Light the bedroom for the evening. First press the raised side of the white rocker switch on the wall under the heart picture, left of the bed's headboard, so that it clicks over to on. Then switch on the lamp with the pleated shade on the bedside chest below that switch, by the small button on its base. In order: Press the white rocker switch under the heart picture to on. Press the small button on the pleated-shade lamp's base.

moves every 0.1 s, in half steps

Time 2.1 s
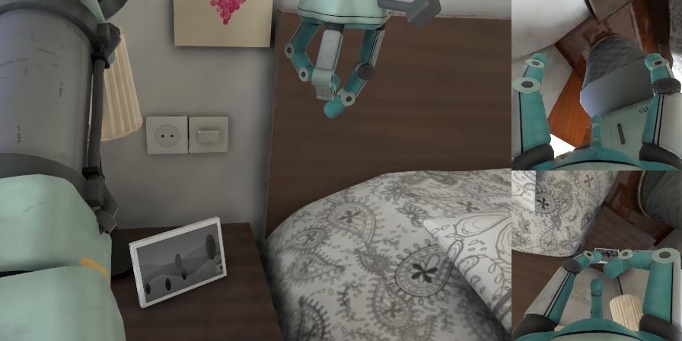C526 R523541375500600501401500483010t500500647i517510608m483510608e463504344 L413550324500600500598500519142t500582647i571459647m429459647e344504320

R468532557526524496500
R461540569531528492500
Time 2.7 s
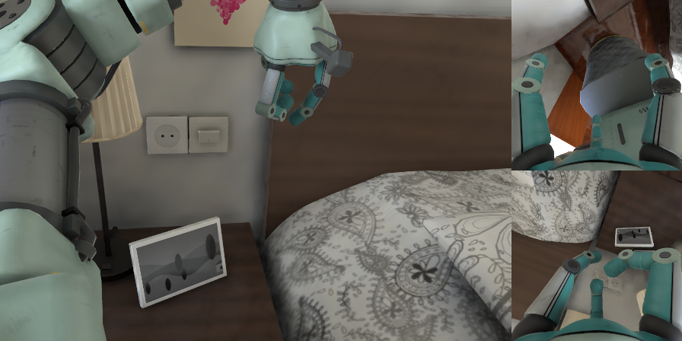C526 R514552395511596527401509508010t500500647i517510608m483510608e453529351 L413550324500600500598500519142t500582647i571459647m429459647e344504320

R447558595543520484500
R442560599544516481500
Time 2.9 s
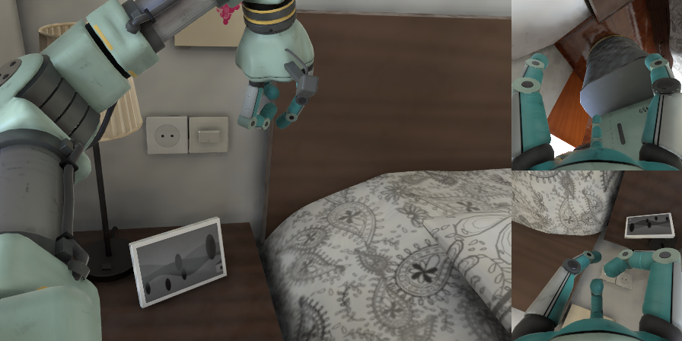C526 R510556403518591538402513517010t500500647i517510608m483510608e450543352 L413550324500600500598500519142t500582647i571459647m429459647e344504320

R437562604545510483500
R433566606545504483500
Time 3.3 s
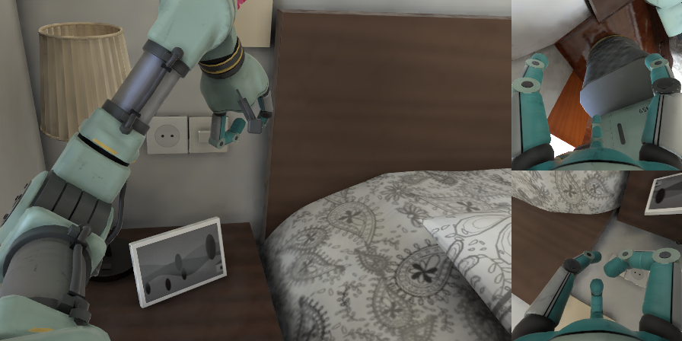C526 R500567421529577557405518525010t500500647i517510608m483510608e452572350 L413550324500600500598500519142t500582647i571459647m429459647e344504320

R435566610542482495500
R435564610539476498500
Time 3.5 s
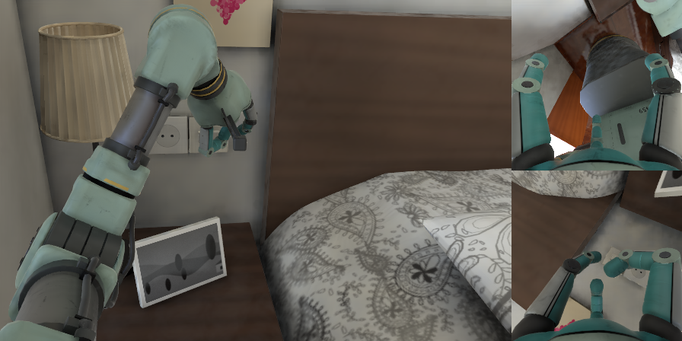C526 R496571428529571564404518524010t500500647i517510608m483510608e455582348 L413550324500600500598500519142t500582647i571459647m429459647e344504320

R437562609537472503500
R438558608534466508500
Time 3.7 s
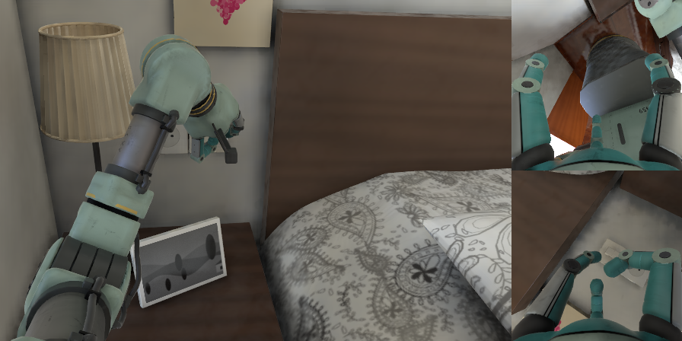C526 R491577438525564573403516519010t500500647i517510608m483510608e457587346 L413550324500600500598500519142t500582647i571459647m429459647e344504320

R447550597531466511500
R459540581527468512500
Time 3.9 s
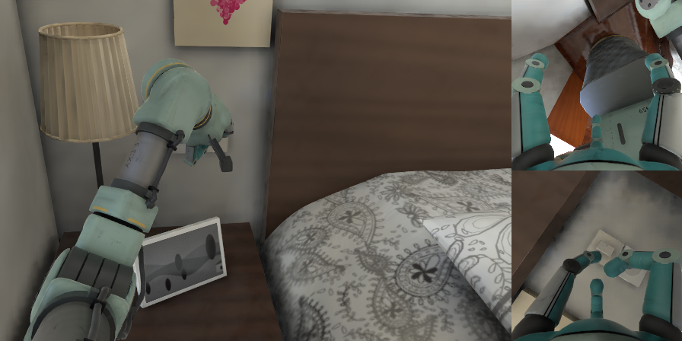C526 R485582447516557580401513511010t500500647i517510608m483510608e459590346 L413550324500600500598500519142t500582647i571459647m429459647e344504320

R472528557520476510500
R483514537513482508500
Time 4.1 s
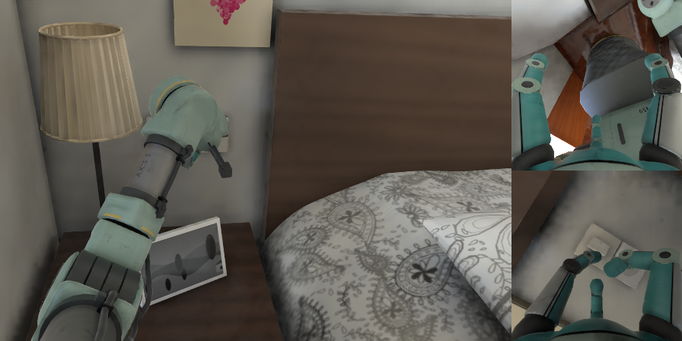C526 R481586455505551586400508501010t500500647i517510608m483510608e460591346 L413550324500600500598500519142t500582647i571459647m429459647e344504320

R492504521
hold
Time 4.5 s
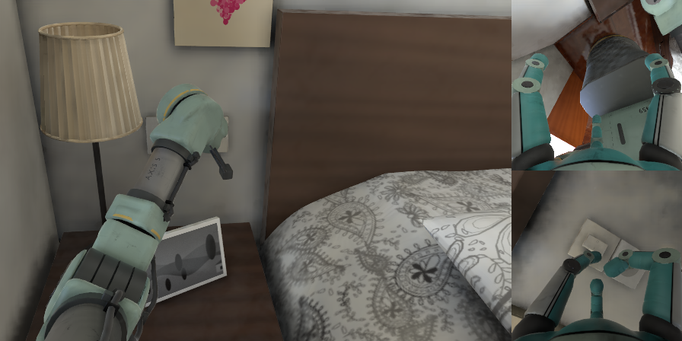C526 R479587458500548587400506497010t500500647i517510608m483510608e462590346 L413550324500600500598500519142t500582647i571459647m429459647e344504320

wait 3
R501494497
R501492496
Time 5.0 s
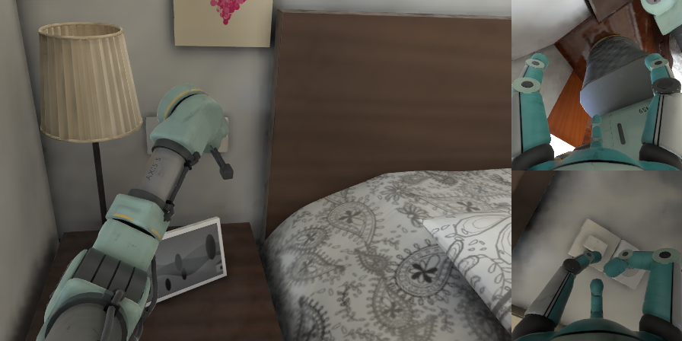C526 R479587458500548587400506497010t500500647i517510608m483510608e462590346 L413550324500600500598500519142t500582647i571459647m429459647e344504320

hold
hold
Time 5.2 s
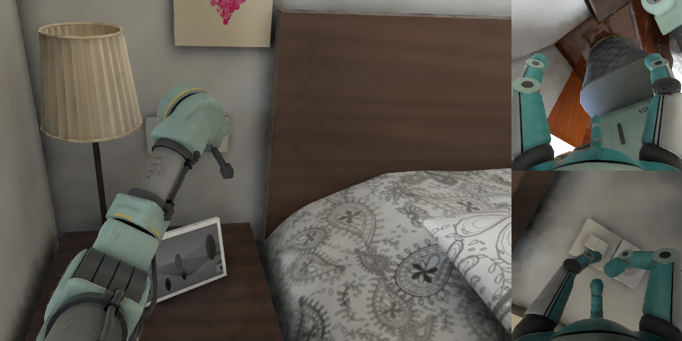C526 R480587458500548588400506497010t500500647i517510608m483510608e462590346 L413550324500600500598500519142t500582647i571459647m429459647e344504320

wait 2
R500498500
R501502502
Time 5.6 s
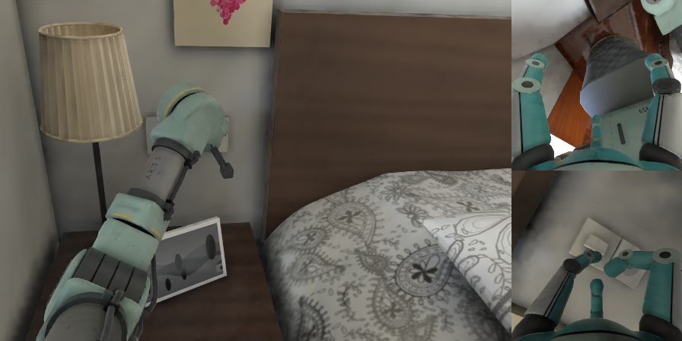C526 R479587458500548587400506497010t500500647i517510608m483510608e462590346 L413550324500600500598500519142t500582647i571459647m429459647e344504320

R504504505
R504504507
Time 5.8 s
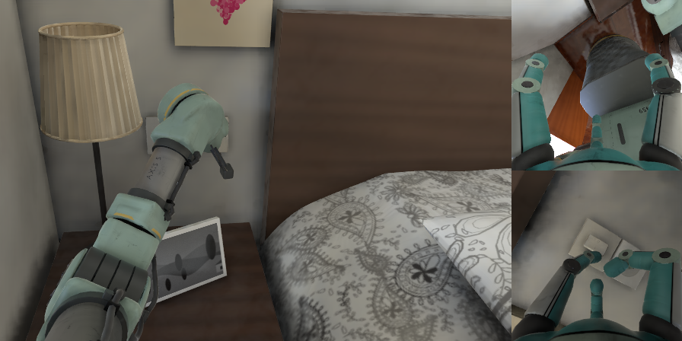C526 R479587458500548587400506497010t500500647i517510608m483510608e462590346 L413550324500600500598500519142t500582647i571459647m429459647e344504320

R505504509
R503502510
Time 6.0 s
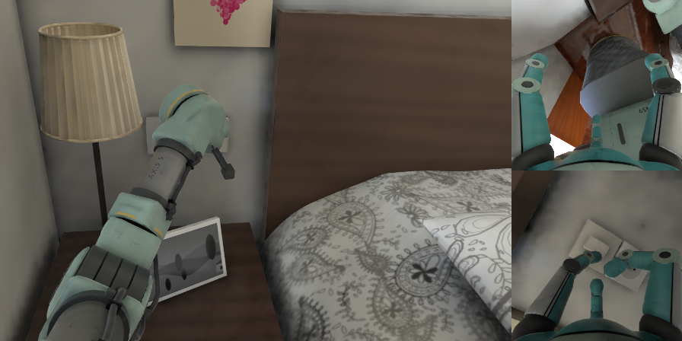C526 R480588459500548587400506497010t500500647i517510608m483510608e463589347 L413550324500600500598500519142t500582647i571459647m429459647e344504320

R501502508
R501502508
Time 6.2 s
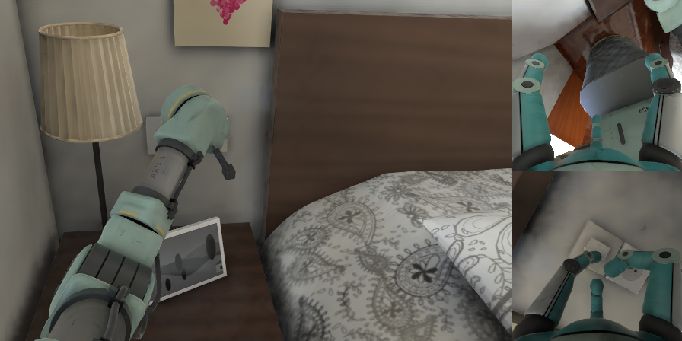C526 R480588460500548587400506497010t500500647i517510608m483510608e463589347 L413550324500600500598500519142t500582647i571459647m429459647e344504320

R499502509
R499500511
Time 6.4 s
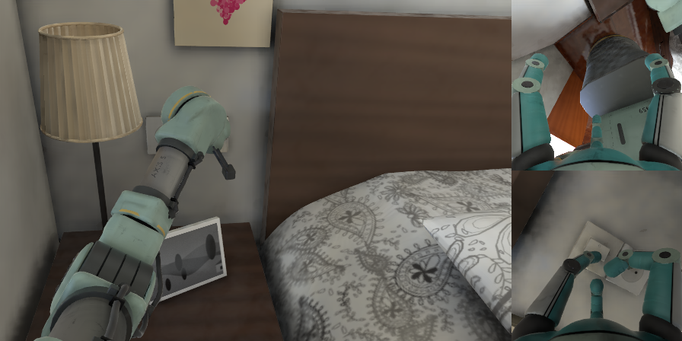C526 R480589461500549587400506497010t500500647i517510608m483510608e463588347 L413550324500600500598500519142t500582647i571459647m429459647e344504320

R499498511
R499498511
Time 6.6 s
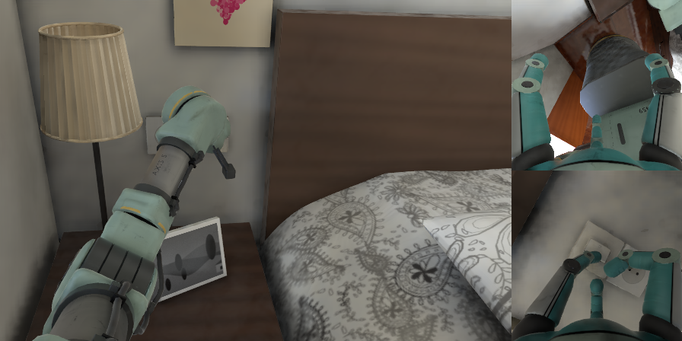C526 R480589462500549587400506497010t500500647i517510608m483510608e464588348 L413550324500600500598500519142t500582647i571459647m429459647e344504320

R499496509
R499496509
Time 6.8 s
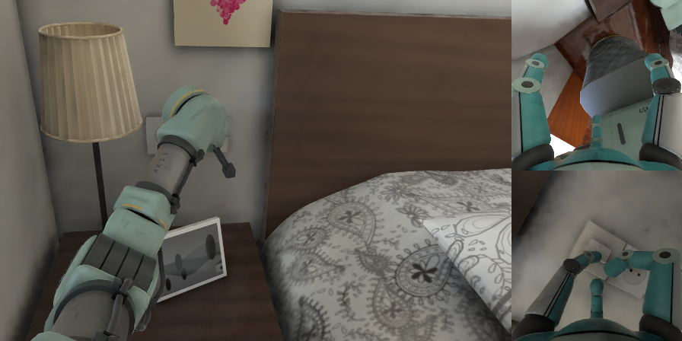C526 R480589464500548587400506497010t500500646i517510608m483510608e464587348 L413550324500600500598500519142t500582647i571459647m429459647e344504320

R498496507
R499498509
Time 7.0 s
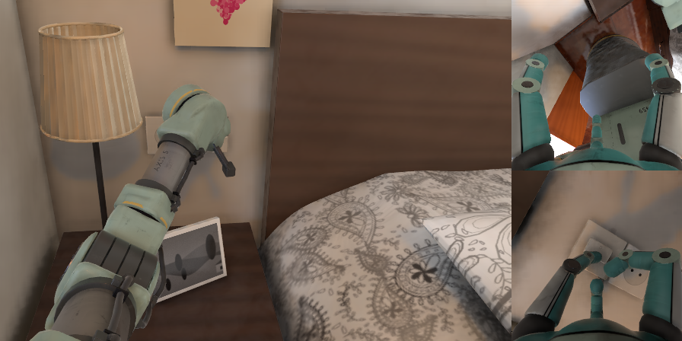C526 R480589464500548587400506497010t500500646i517510608m483510608e464586349 L413550323500600500598500519142t500582647i571459647m429459647e344504320

R498498507
R499496498t500499501
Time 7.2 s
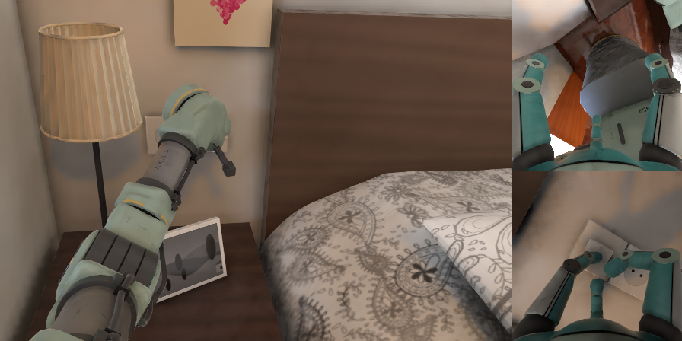C526 R480589465501548587400506497011t500501646i517510608m483510608e464585349 L413550323500600500598500519142t500582647i571459647m429459647e344504320

hold
R499498496t500498502
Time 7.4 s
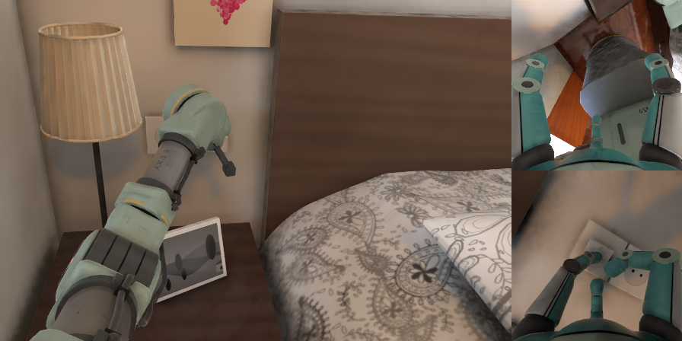C526 R480589465500548587400506497011t500501646i517510608m483510608e464585349 L413550324500600500598500519142t500582647i571459647m429459647e344504320

hold
R499498498
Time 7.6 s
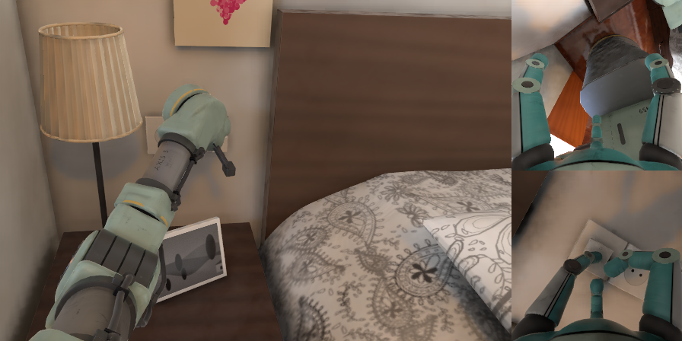C526 R480589464500548588400506497010t500501647i517510608m483510608e464586349 L413550324500600500598500519142t500582647i571459647m429459647e344504320

Rt500498501
R499498498
R501498491500498500500t500497501
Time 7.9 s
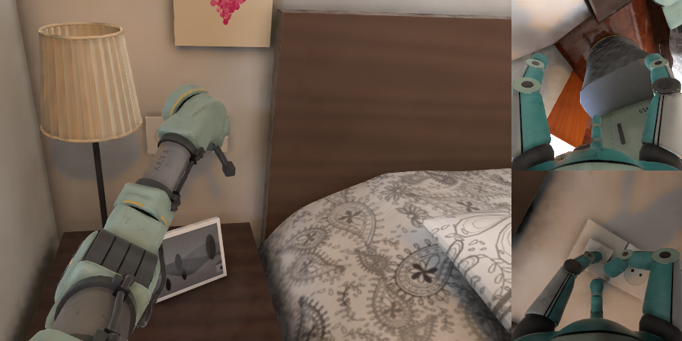C526 R480589464500548588400506497010t500501647i517510608m483510608e464586349 L413550324500600500598500519142t500582647i571459647m429459647e344504320

R505496477499494498500
R512496452499488498500t500499500
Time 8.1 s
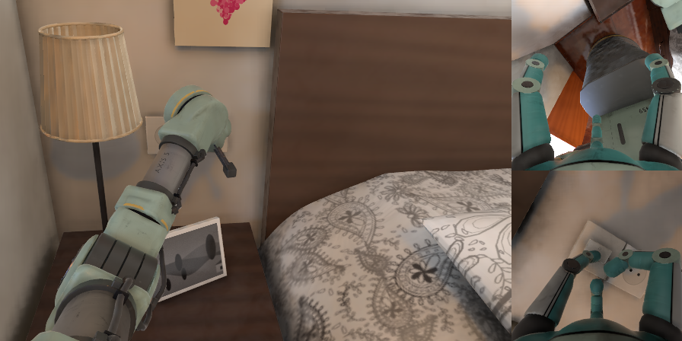C526 R480589463499549587400507495011t500498648i517510608m483510608e464587349 L413550324500600500598500519142t500582647i571459647m429459647e344504320

R516496425497482497500t500501499
R515502398497476497500
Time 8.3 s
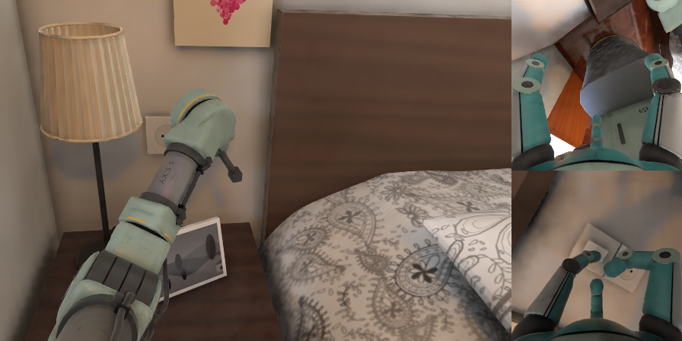C526 R482589456495549587401507490010t500499647i517510608m483510608e465591347 L413550324500600500598500519142t500582647i571459647m429459647e344504320

R514506380498474494500
R503510367498472494500t500501500e539592445
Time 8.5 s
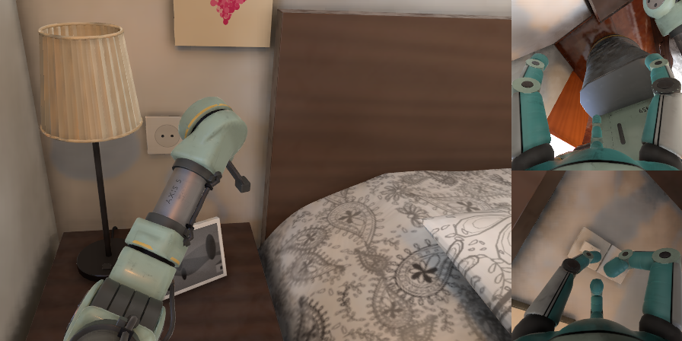C526 R483590449491550586402508485010t500499647i517510608m483510608e467598343 L413550324500600500598500519142t500582647i571459647m429459647e344504320

R494510363498470492500
R480512361498470492500e538578443
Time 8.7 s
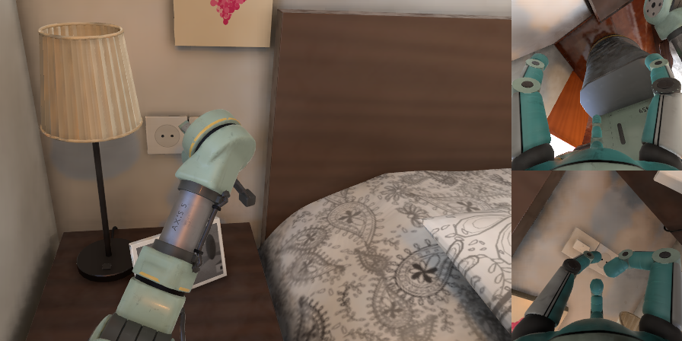C526 R482591438485550585403510477010t500500647i517510608m483510608e470606338 L413550324500600500598500519142t500582647i571459647m429459647e344504320

R471512364496472493500e520566445
R457510369495474491500e514558447
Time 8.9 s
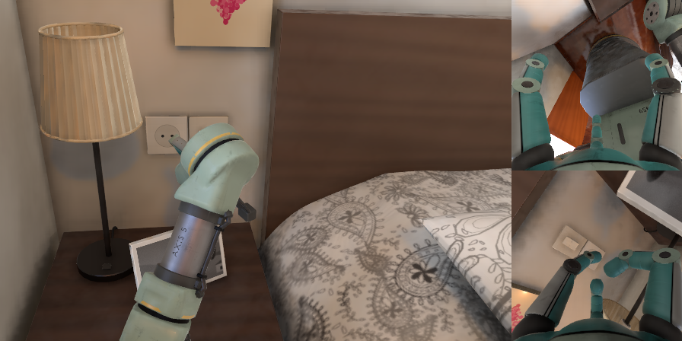C526 R479592424478552583406513468010t500500647i517510608m483510608e472612333 L413550324500600500598500519142t500582647i571459647m429459647e344504320

R444506373494476489500
R428504382492478490500
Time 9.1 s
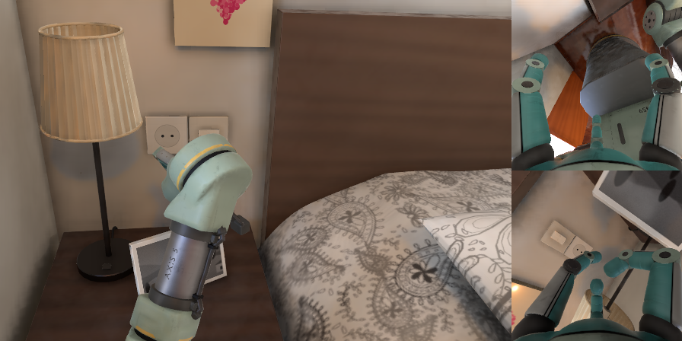C526 R475593414475554581409515462010t500500647i517510608m483510608e473616329 L413550324500600500598500519142t500582647i571459647m429459647e344504320

R413504394490482489500
R398506411486486488500
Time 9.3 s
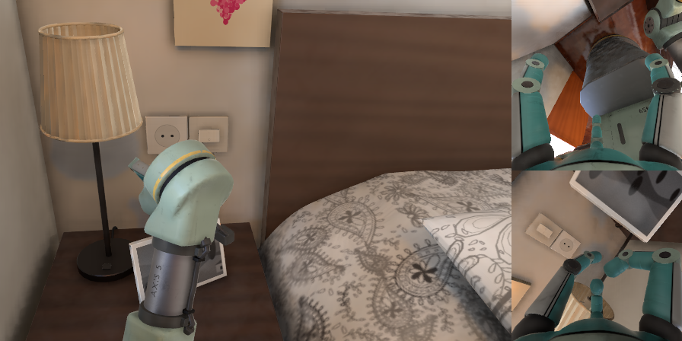C526 R469593407473556579411517458010t500500647i517510608m483510608e475620325 L413550324500600500598500519142t500582647i571459647m429459647e344504320

R384510428483492487500
R376522456479500486500e485492507
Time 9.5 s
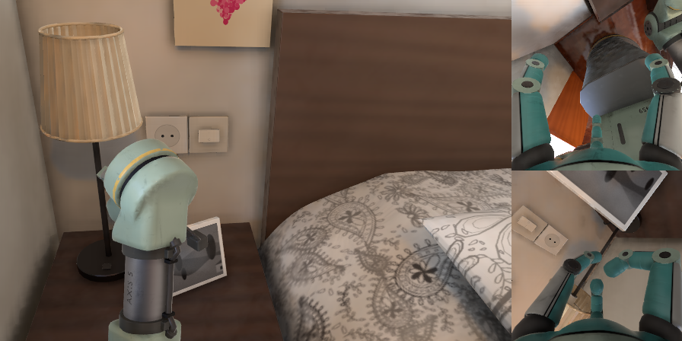C526 R458595400474561574413518454010t500500647i517510608m483510608e475621324 L413550324500600500598500519142t500582647i571459647m429459647e344504320

R374536480474508485500e463482514
R387556509472518484500
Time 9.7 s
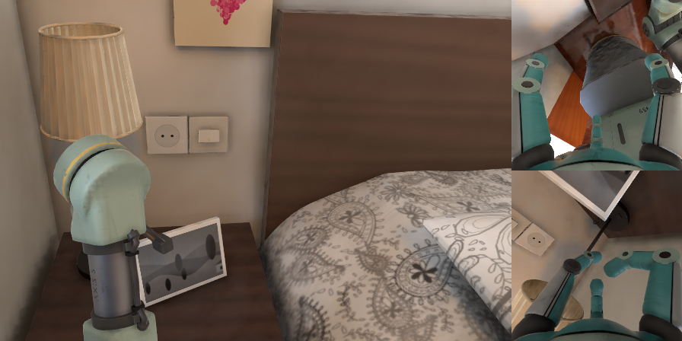C526 R447598399478568570413519455010t500500647i517510608m483510608e473620325 L413550324500600500598500519142t500582647i571459647m429459647e344504320

R407572530469524483500
R433588547470528485500
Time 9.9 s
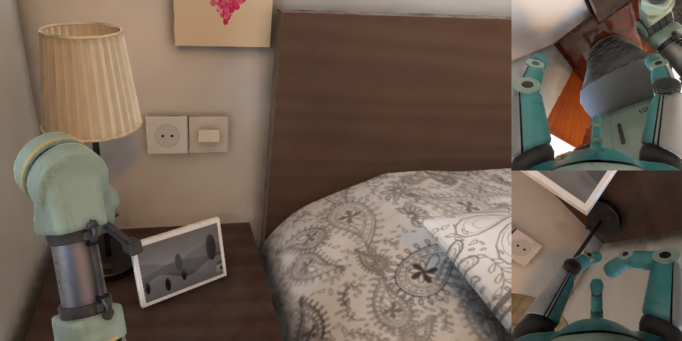C526 R440605402487575565410519460010t500500647i517510608m483510608e467618326 L412550324500600500598500519142t500582647i571459647m429459647e344504320

R457598556470530486500e439476507
R479596553475530489500e458478507
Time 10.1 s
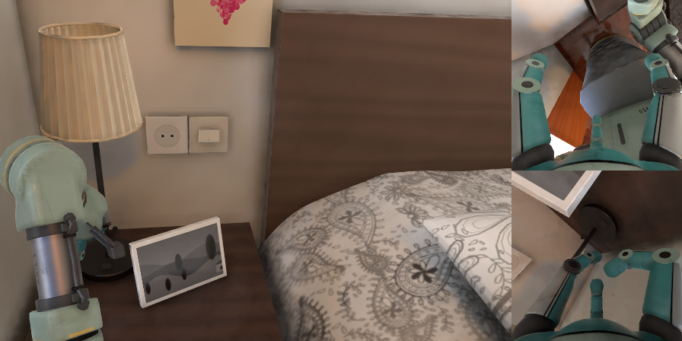C526 R437614406495581559408519466010t500500647i517510608m483510608e461616326 L412550324500600500598500519142t500582647i571459647m429459647e344504320

R494586546480526490500
R503564535485520494500
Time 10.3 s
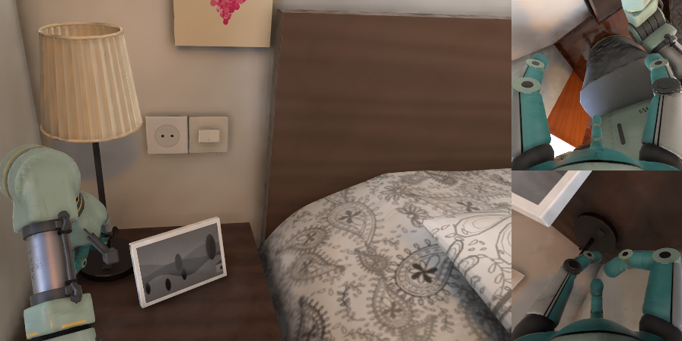C526 R437620409501584555406520471010t500500647i517510608m483510608e458614327 L412550324500600500598500519142t500582647i571459647m429459647e344504320

R503544522491512497500
R504524511
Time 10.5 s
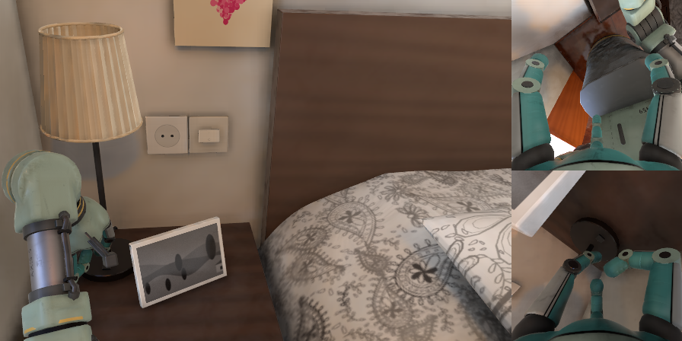C526 R437625412505586551405520475010t500500647i517510608m483510608e457613327 L412550324500600500598500519142t500582647i571459647m429459647e344504320

hold
hold
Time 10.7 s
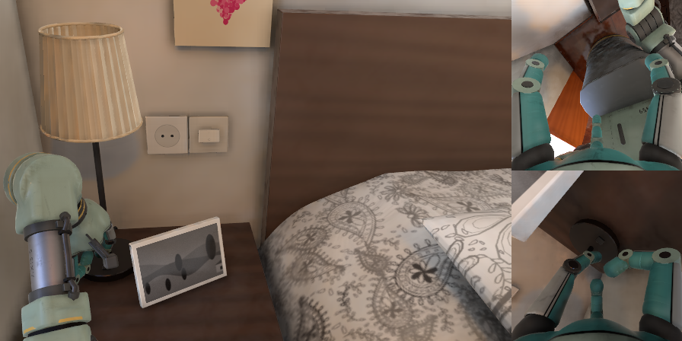C526 R437626412505586551405520475010t500500647i517510608m483510608e456613327 L412550324500600500598500519142t500582647i571459647m429459647e344504320

hold
hold
R502496499e511498509
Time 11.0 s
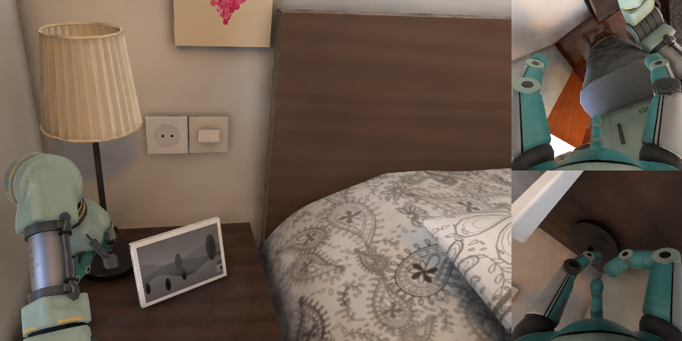C526 R437626412505586551405520475010t500500647i517510608m483510608e456613327 L412550324500600500598500519142t500582647i571459647m429459647e344504320

Re526498515
Re538496519
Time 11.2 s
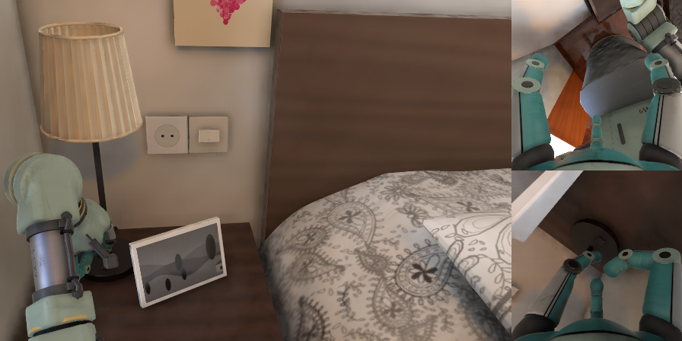C526 R437626412505586551405520475010t500500647i517510608m483510608e458613328 L412550324500600500598500519142t500582647i571459647m429459647e344504320

R504498499e535496518
R504500501
